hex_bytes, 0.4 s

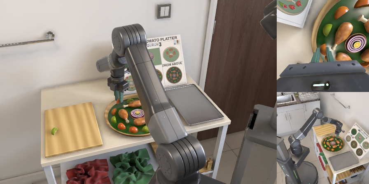R -113 818 1152, 0 100 0, 77 0 -64, 20. Base. Camera 866, -1 56 83, 100 1 0

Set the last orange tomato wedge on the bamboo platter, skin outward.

802800916800800800D9D800800800
